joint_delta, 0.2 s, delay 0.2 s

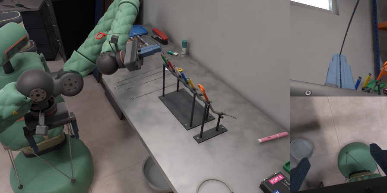R joints 106 13 -66 94 109 -115 89, 631 116 136, 0 0 -100, 0 -100 0, 110. L joints 19 131 3 140 22 -97 86, 515 528 288, 55 75 38, 84 -48 -26, 0. Torso joints 264. Camera 1206 145 710, -70 33 -63, 45 89 -3

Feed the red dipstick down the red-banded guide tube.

L502485475509473495507500
